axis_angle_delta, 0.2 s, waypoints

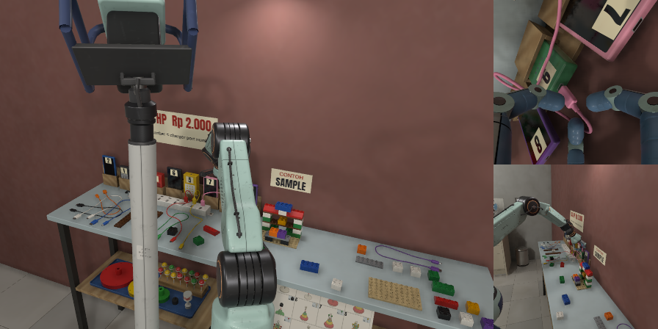R 717 174 151, 60 -13 -79, 77 -18 61, 26, tips 0 -22 133, 18 10 132, -18 10 133. Base. Camera -644 -75 829, 91 12 -39, 14 -99 4

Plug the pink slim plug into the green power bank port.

position: 0.1 -0.1 0.0; gripper: 1.8; thumb: 0.0 1.0 0.0; index: -0.4 -0.2 0.0; middle: 0.4 -0.3 0.0
